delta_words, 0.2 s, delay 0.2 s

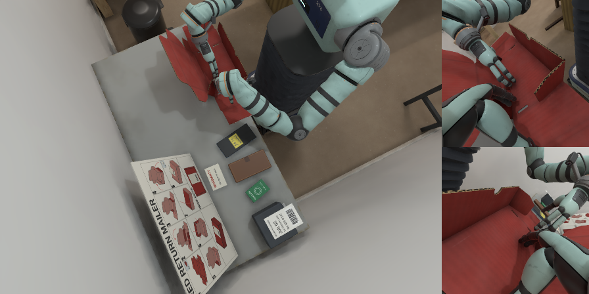R -44 968 526, 0 100 -2, 42 -2 -91, 81, tips 12 -22 97, 18 98 99, 3 101 97. L 18 925 380, 15 97 -22, 54 -26 -80, 80, tips 13 7 104, 18 -85 105, 3 -85 105. Base. Camera 1772, 0 98 18, 100 0 0

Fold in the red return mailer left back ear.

R down 12 tipaway 1t501507503i499498501m501497502 L left 18 down 9 away 21 ccw 11 open 1i500500500m500499500 B500500500
